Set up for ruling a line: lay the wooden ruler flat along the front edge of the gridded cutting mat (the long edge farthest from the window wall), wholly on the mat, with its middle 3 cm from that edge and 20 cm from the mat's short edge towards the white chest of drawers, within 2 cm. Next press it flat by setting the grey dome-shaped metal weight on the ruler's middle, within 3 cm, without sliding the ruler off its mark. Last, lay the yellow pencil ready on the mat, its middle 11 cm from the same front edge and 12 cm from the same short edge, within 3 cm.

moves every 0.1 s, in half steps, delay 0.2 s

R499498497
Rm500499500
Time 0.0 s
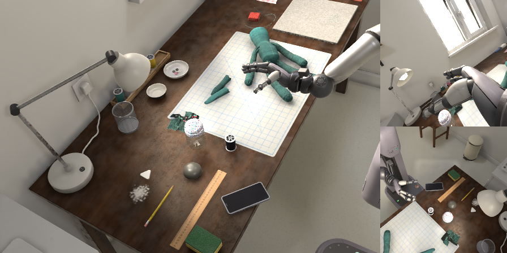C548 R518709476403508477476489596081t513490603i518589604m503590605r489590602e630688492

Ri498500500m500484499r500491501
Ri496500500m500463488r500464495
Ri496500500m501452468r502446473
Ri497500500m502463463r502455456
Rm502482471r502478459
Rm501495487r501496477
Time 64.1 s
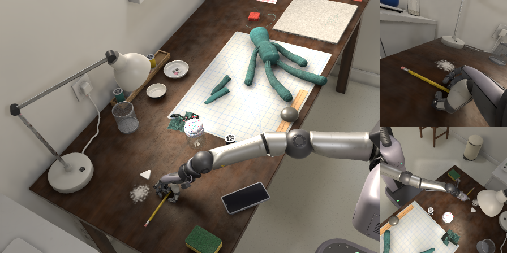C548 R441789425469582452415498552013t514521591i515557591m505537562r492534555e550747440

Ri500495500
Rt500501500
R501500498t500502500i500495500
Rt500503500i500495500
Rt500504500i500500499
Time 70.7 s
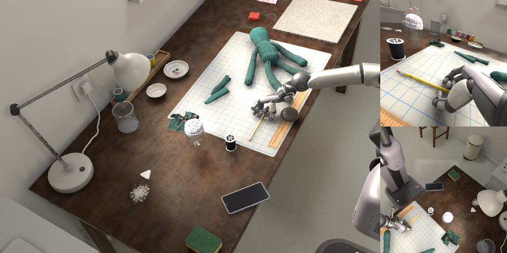C548 R529788504468582453416498555012t514522592i515556592m505536560r492534553e634739494

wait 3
R499500497
hold
hold
R499500497
hold
hold
R499482497
R501462498t499496500i499504499
R501436496504502501500t499488500i498512499
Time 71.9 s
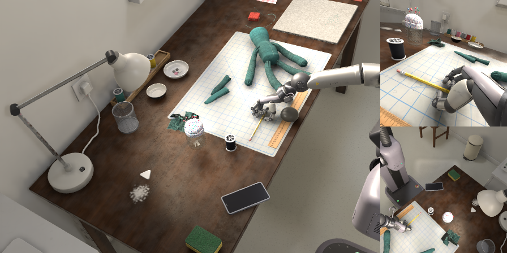C548 R529788504468582453416498555013t514522590i515557592m505536562r492534555e634739494

R504420493510506503500t499485507i498520509
R511414487520510504500t499483512i498523514
R517416480527516507500t499479512i500519511
R520420477533518508500t501482506
R520424477536520512500t500488501i501504499
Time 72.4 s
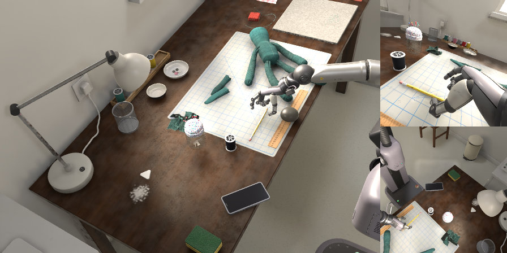C548 R530777504466584457418495557037t513508597i512577601m505536562r492534555e637738493

R517426478536520512500
R517430480534518511500
R514442483527516509500
R511456487521512507500
R505474491
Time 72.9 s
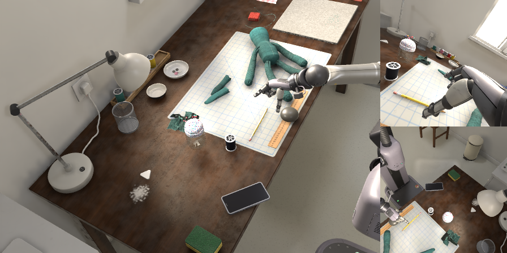C548 R534760500454588486428473564059t513490603i513586605m505536562r492534555e645741491

hold
hold
hold
hold
hold
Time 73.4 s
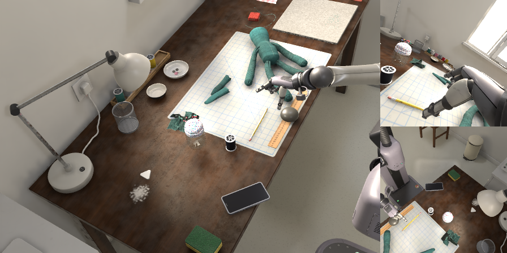C548 R535756499452588494431467565059t513490603i513586605m505536562r492534555e646741491

hold
hold
hold
hold
hold
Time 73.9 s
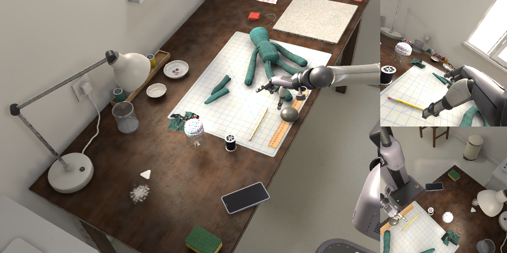C548 R535756499452588494431467565059t513490603i513586605m505536562r492534555e646741491

done
